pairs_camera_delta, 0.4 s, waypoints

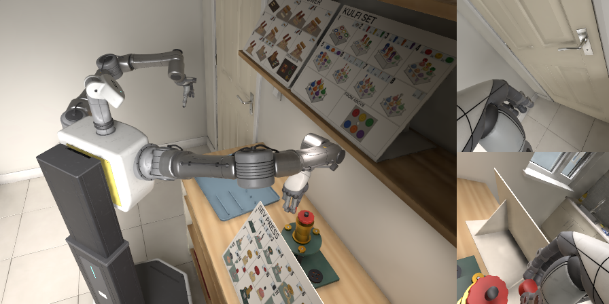R 235 197 1125, -2 80 60, -65 45 -61, 17, tips 16 33 133, 26 66 135, 7 67 135, -12 46 60. L -213 -279 1676, -1 81 59, -16 58 -80, 104, tips 9 10 133, 25 -112 135, 6 -113 135, -11 -113 131. Base. Camera 1083, 1 -81 -59

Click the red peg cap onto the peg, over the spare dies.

R: position x=+61 y=+43 z=-74 rotation rx=-0.7 ry=-1.1 rz=-1.6 grip=-15 thumb thumb_x=+2 thumb_y=+25 thumb_z=-10 index index_x=-2 index_y=-12 index_z=-4 middle middle_x=-1 middle_y=-12 middle_z=-5 ring ring_x=+0 ring_y=+0 ring_z=+0 | L: position x=+0 y=+0 z=+0 | base forward=+0 left=+0 turn_left=+0.0
